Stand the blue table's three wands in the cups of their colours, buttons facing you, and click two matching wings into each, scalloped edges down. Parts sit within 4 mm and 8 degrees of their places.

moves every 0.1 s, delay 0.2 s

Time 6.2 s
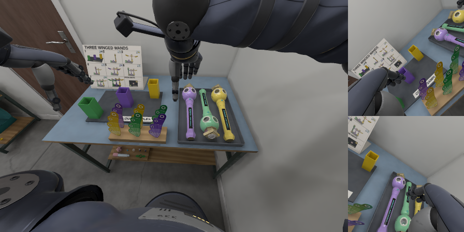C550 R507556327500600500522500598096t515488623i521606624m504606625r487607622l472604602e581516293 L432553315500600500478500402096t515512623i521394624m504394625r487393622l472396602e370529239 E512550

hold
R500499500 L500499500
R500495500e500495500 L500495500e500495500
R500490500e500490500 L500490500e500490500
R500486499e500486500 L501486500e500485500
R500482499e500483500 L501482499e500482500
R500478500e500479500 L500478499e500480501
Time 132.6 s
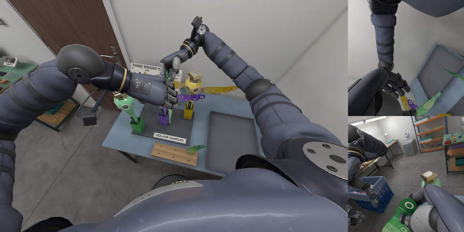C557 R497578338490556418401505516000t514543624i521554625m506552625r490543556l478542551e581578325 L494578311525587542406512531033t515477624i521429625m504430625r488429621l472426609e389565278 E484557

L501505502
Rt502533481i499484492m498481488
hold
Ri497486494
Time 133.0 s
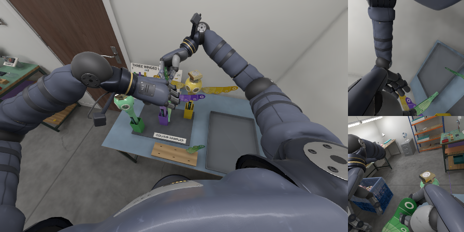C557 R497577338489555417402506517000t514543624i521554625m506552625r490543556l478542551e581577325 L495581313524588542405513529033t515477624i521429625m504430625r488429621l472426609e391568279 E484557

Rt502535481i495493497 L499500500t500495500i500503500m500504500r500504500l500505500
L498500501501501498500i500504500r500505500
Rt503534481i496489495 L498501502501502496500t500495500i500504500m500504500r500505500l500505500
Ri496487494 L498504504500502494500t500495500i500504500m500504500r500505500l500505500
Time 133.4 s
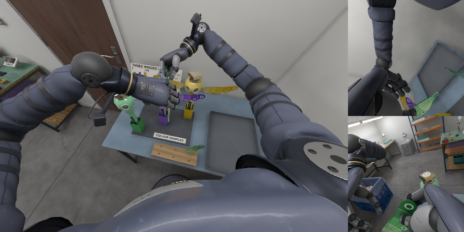C557 R497577338489555417402506517000t514543624i525553625m507552625r490543556l478542551e581577325 L495581313525587542405513529029t515475625i521431625m504432625r488431621l472429609e391568279 E484557

L499509507500502494500t500495500i500504500m500504500r500505500l500505500
L501514509500501496500t500496500i500504500m500505500r500505500l500505500
L504518509500501498500t500495500i500504500m500505500r500505500l500505500
R501500500 L506519510t500495500i500504500m500505500r500505500l500505500
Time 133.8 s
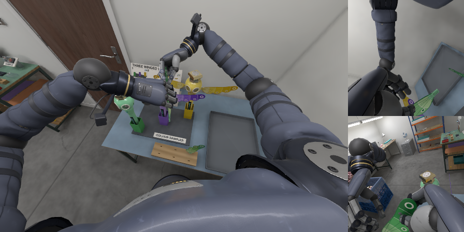C557 R497577338489555417402506517000t514543624i524553625m506552625r490543556l478542551e581577325 L495584315533585542407520532017t515469625i521436625m504437625r488438622l472436609e390573276 E484557

L506518509t500495500i500504500m500505500r500505500l500505500
L504513506t500495500i500504500m500505500r500505500l500505500
L502508503t500495500i500505500m500505500r500505500l500505500
L500504502t500495500i500505500m500505500r500504500l500504500
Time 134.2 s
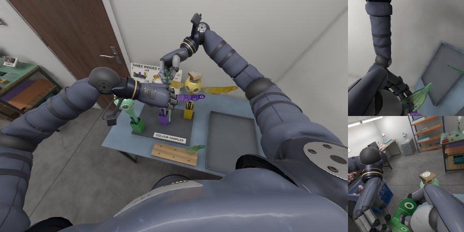C557 R497577338489555417402506517000t514543624i524553625m506552625r490543556l478542551e581577325 L497591319534584541408521533007t515464625i521441625m504442625r488443622l472441609e392578276 E484557

Lt500496500i500505500m500504500
Rt504533481i496486493 Lt500493497i500503498m500501499r500503500l500503500
L501500499t502478490i500510495m501504497
Lt504467482i499516492m501508495
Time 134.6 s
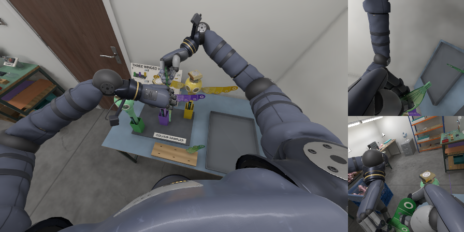C557 R497577338489555417402506517000t514543624i524553625m506552625r490543556l478542551e581577325 L497593320534584542408521533000t515460625i521445626m504448626r488449622l472447609e392579276 E484557

Rt504533482i498483492 Lt505465480i498519491m501510495r501505497
Lt504467481i498520491r501506497
hold
Ri500482492 Lr500504498
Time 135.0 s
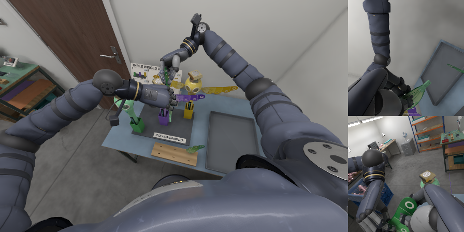C557 R497577338489555417402506517000t514543624i520554625m506552625r490543556l478542551e581578325 L497593320534584542408521533000t517457624i525446625m504448625r488451621l472449609e392579276 E484557

hold
Rt502526488i499486494m498485491
R500498501t499510496i494496498m499495497
R500498502t499500499i494503500m499501500
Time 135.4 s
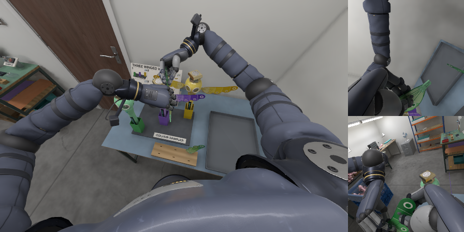C557 R497577338489555417402506517000t515542624i526552625m507552625r490543556l478542551e581578325 L498593320534584542408521533000t517456624i523445625m504448625r487451621l472449609e392579276 E484557

Rt500499499i496503500m500502500
Rt500498499i498504500m500503499
Rt500497500i499505500m500503499 Lt502468482i496521490r501505498
R500500500t500487501i500513501m500512500r500498504l501498502
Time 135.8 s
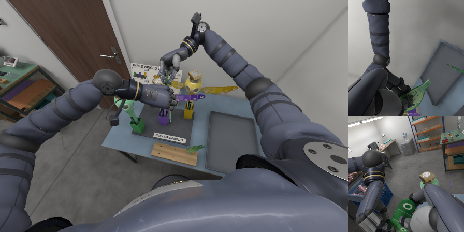C557 R497577339489555417402506517000t514540624i520555625m507555626r490543556l478542551e581577325 L498593320534584541408521533000t517456623i523445625m504448625r487451621l472449609e393579276 E484557

R500498503t501483501i502517501m500515500r500499503l500499503
R500495508i502512500m500512500r500498507l501498505
R500490516i501504500m500506500l500499503
R501485523i502500500r500500504
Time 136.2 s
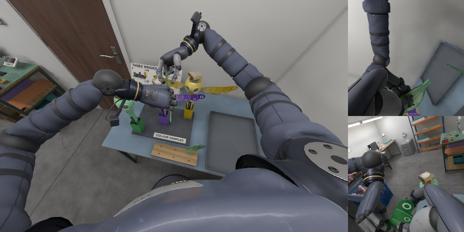C557 R497576340489555417402506517028t514526625i521570625m507568625r490542559l478541553e580577325 L498593320534584541408521533000t517456623i523445625m504448625r487452621l472449609e392579276 E484557

R506483525503500500500r500500502l500500502
R513485522507499500500i502500500r500500502e498479506
R523492512513497500500
R531502501518495500500r500500501l501500502 L500499500t501468482i496522489
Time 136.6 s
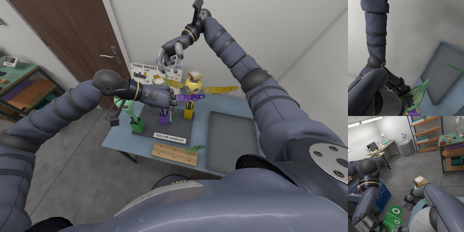C557 R499570349489558419402505517035t515522624i523572625m507572625r490541564l478540557e576572328 L498593320534584542408521533000t517456623i523445625m504448625r487452621l472449609e393579276 E484557

R532515489522491500500 L496496502500498500500
R529528480523487499500 L490493506501496500500
R523538473522483499500 L478487512501494500500
R518543469520480499500 L467482518501491500500e482485488
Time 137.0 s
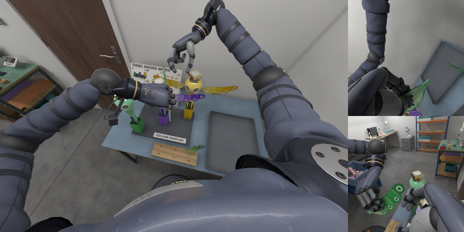C557 R511574349497578438400502508035t515522624i524572625m507572625r490540566l479540559e584568327 L496592321533584542407521531000t517456623i523445625m504448625r487452621l472449609e392579276 E484557

R516545466517477500500 L457480523501487501500
R517544465515476501500 L451480526500484501500
R519541467514475503500 L448483527498483500500
R521538469512473504500e521509481 L448486527496482500500
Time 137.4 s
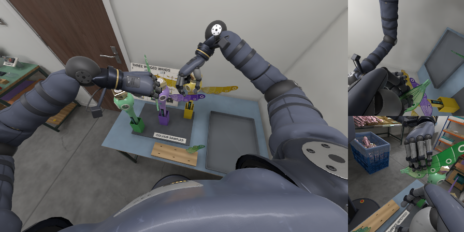C557 R521594336513593465403504477035t515522624i524572625m507572625r490540566l479540559e596575319 L480585330525584548403520516000t517456623i522445625m504449625r487452621l472449609e385573271 E484557

R521537470509472505500e521506481 L447490528495481500500
R521537472507472506500 L446493529494481499500
R520538472506472507500 L445497529494480499500
R519540471504472508500 L445499528494479498500
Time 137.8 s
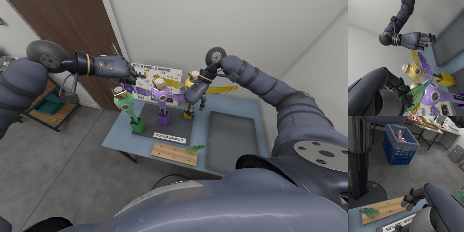C557 R530611324516598487419505441035t515522624i524572625m507572625r490540566l479540559e605579311 L457579342513587548403521488000t517456623i522445625m504449625r487452621l472449609e378568264 E484557

R516543468502473509500 L445503527493479498500
R513544466501473510500 L446507525493479497500e496494495
R508541469500476510500 L447515523493478497500t500469483i497523488e496496494
R502535474499480509500 L449523521492477497500
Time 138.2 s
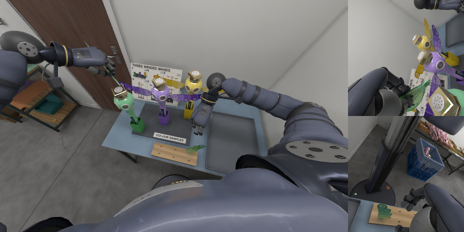C557 R537629311506600498450501414035t515522624i524572625m507572625r490540566l479540559e612583302 L432580354502591540413521456000t517456623i522445625m504449625r487452621l472449609e375566260 E484557

R498524483498486507500 L455533515491478497500
R496514492499491505500 L462542509492480498500
R498506497 L471550502492483499500
R500502498 L479552495493485499500
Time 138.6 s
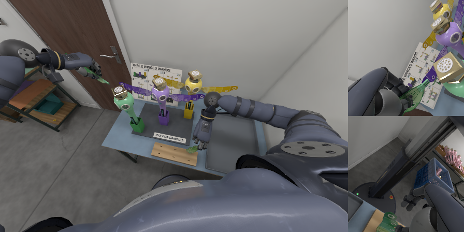C557 R537642301494600497475495403035t515522624i524572625m507572625r490540566l479540559e613588296 L411591361495596528433518428000t516456623i520445625m504449625r487453621l472449609e375566258 E484557

L490546490495488500500
L500537488497491500500e497507489
R500499500 L508524490499495500500e498505492
L512513492500497500500
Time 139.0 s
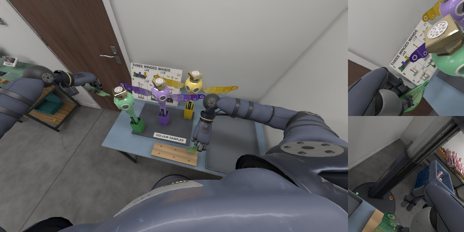C557 R537644300493600497477495403035t515522624i524572625m507572625r490540566l479540559e613589296 L403613359492598517450511414000t516456623i520445625m504449625r487453621l472449609e374571254 E484557

L511506496
L508502498
L505501499
hold
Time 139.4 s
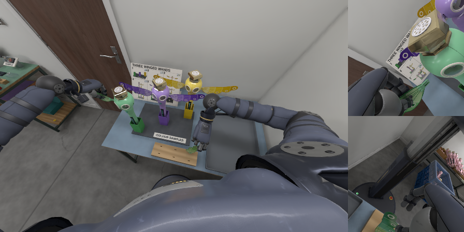C557 R537643300493600497477495403035t515522624i524572625m507572625r490540566l479540559e613589296 L407618356491598517453511412000t516456623i520445625m504449625r487453621l472449609e374573252 E484557

hold
R500500500
R500501500t500505500i500496500m500496500
R500504500i500495500m500495500
R500510500t500505500i500495500m500495500
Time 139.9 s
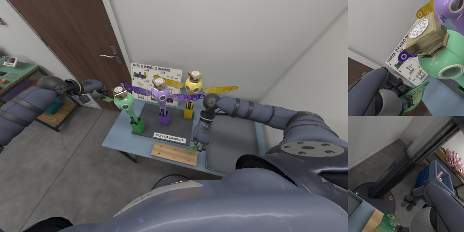C557 R537643300493600497477495403035t515522624i524572625m507572625r490540566l479540559e613589296 L408618356491598517453511412000t516456623i520445625m504449625r487453621l472449609e374574252 E484557

R499518500t500505500i500495500m500495500
R498525500t500504500i500495500m500495500 Lt499469483
R498528500t500504500i500495500m500495500
R499527501t500504500i500495500m500495500
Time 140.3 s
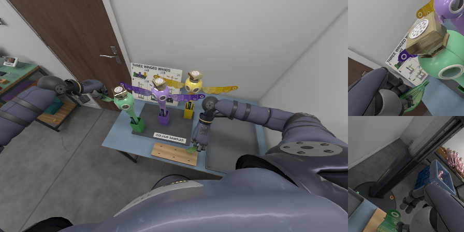C557 R537648301493600497477495403023t515528624i524566625m507566625r490540566l479540559e612591296 L408618356491598517453511412000t516456623i520445625m504449625r487453621l472449609e374574252 E484557

R499520500t500505500i500495500m500495500
R500513499t500505500i500495500m500495500
R500506500t500505500i500494500m500495500
Rt500505500i500494500m500495500
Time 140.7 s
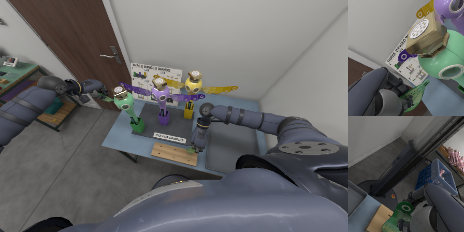C557 R536660300493600496477495403009t515534625i524558626m507558625r490540566l479540559e610595295 L408618356491598517453511412000t516456623i520445625m504449625r487453621l472449609e374574252 E484557

Rt500505500i500494500m500494500
Rt500505500m500496500
Rt500507497i499496498m499497498
Rt502521491i497490495m499491494r500500498l500500498
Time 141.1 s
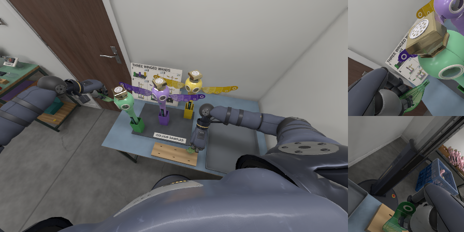C557 R536661301493600497477495403000t515538625i524552626m507552626r490540566l479540559e609596295 L408618356491598517453511412000t516456623i520445625m504449625r487453621l472449609e374574252 E484557

Rt504533482i495484492m498485490r500500497
Rt505535480i495483491m498484489r500500497l501500497
Ri494482492m497483490r500500497
Rt505534481i494482491r500500497l501500498
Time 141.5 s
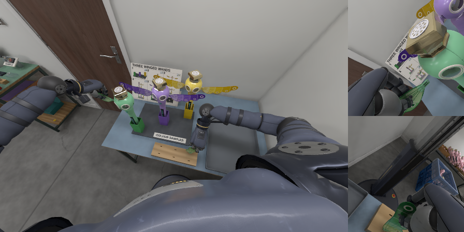C557 R536661301493600497477495403000t515541624i525551625m507552625r490540564l479540557e609595295 L408618356491598517453511412000t516456623i520445625m504449625r487453621l472449609e374574252 E484557

Rr500500497l500500498
Rr500500497l500500498
hold
R500498500r500501497l500501498
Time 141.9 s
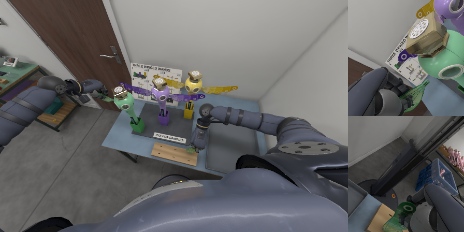C557 R536661301493600497477495403000t515541624i525550625m507552625r490540560l479540554e609596295 L408618356491598517453511412000t516456623i520445625m504449625r487453621l472449609e374574252 E484557

R500495500
R501489500
R501484500r499501499l500501499
R499479500499503500500 Lt499470484
R495477501498508499500
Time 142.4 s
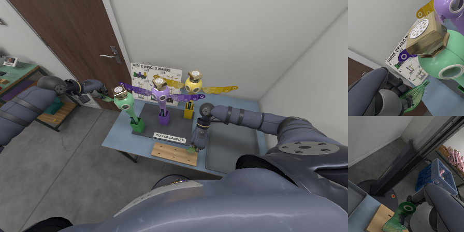C557 R536658301493600497477495403000t515541624i525550625m507552625r490541557l479541552e610595295 L408618356491598517453511412000t516456623i520445625m504449625r487453621l472449609e374574252 E484557

R490478504497514499500t506534481r500502499
R485480505495520499500
R482482507493525499500
R480484508492528499500
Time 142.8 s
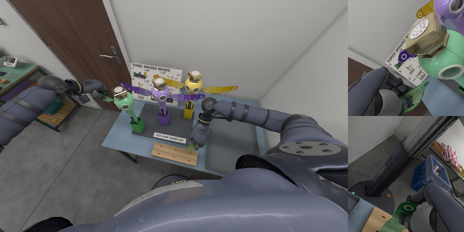C557 R534649301494600495465493406000t515541624i525550625m507552625r490542556l478542551e611592295 L408618356491598517453511412000t515457624i520445625m504449625r487453621l472449609e374574252 E484557

R480485508492529499500
R480485508492529499500e505495498
R479485509493529499500
R479485510493528500500
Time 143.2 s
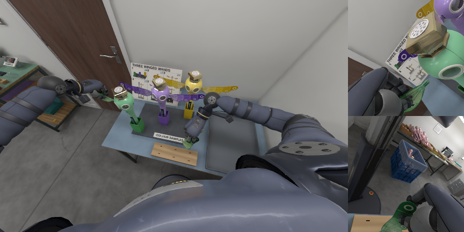C557 R525641304492599487431485429000t515541624i525550625m507552625r490543556l478542551e612591295 L408618356492598517453511412000t515457624i520445625m504449625r487453621l472449609e374574252 E484557

R480485509492528500500
R481486509492529500500
R482486511491529501500
R483485511491528502500
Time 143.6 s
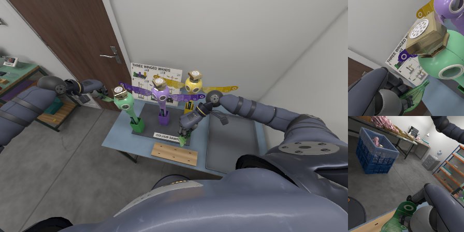C557 R516635308486597480408480466000t515541624i525550625m507552625r490543556l478542551e614590294 L408618356492598517453511412000t515457624i520445625m504449625r487453621l472449609e374574252 E484557

R484485511490528503500
R486485513489528504500
R487485514488527505500
R489486515488526506500
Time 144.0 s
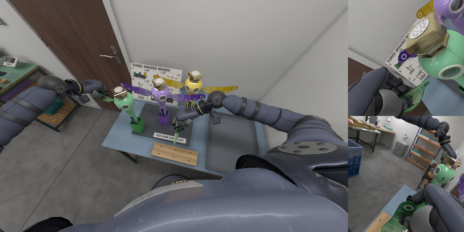C557 R509629312476594475403477505000t515541624i525550625m507552625r490543556l478542551e616589292 L408618356491598517453511412000t515457624i520445625m504449625r487453621l472449609e374574252 E484557

R490487517487526507500
R491487518487526508500
R490488519486525509500
R490489520486524511500
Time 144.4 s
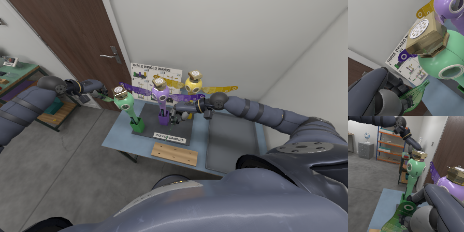C557 R502622320455585472419474552000t515541624i525550625m507552625r490543556l478542551e617589290 L408618356492598517453511412000t515457624i520445625m504449625r487453621l472449609e374574252 E484557

R491491521487524512500t507534481m497482489
R491492520487524513500
R491494517488524514500
R493495515490524515500 Lt498470484i499524487
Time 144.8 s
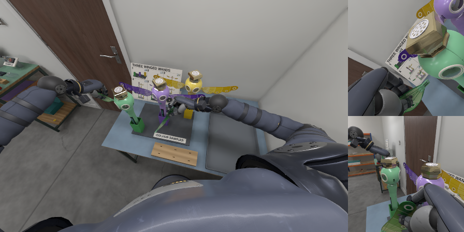C557 R497616329433571477448477582000t515541624i525550625m507552625r490543556l478542551e615596286 L408618356492598517453511412000t515457624i520445625m504449625r487453621l472449609e374574252 E484557

R496495512491524515500
R499495508492524515500
R503494503493524516500
R505493500494524516500
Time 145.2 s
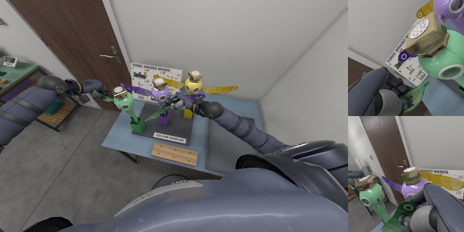C557 R494613336416553491479483596000t515541624i525550625m506552625r490543556l478542551e603614272 L408618356492598517453511412000t515457624i520445625m504449625r487453621l472449609e374574252 E484557

R502494497495521514500
R497495496497516511500e453514457
R491497498498510507500e469507479
R488499501499505504500e481504495
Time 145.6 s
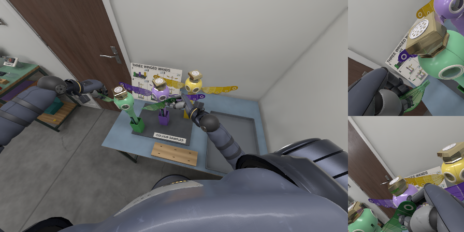C557 R495609338407530521520494598000t515541624i525550625m506552625r490543556l478542551e582629247 L408618356491598517453511412000t515457624i520446625m504449625r487453621l472449609e374574252 E484557

R489501502e490503502
R493502502e497501505
R496501501e500500504
Re500500501
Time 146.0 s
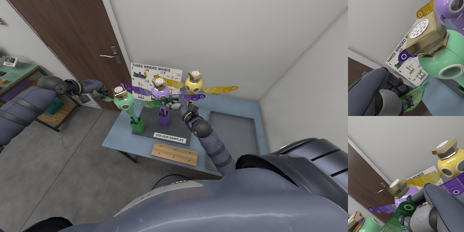C557 R491608338408524530530497595000t515541624i525550625m506552625r490543556l478542551e573631242 L408618356492598517453511412000t515457624i520446625m504449625r487453621l472449609e374574252 E484557

hold
hold
R494500501495501501500e495502506 L503500499500500499500
R489500502492502501500e490503511 L505500497499500498500
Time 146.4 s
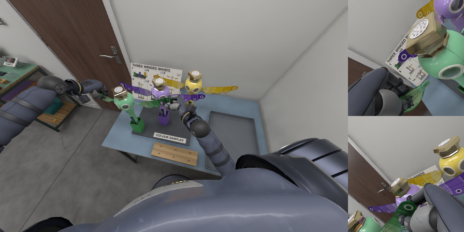C557 R490609339408524530530497595000t515541624i525550625m506552625r490543556l478542551e572631243 L408618356491598517453511412000t515457624i520446625m504449625r487453621l472449609e374574252 E484557

R491500502494502500500e493502511 L505500497
R495501501i493482491e501501508 L504500499
R498500500e505500507
Re506499505 L502499500
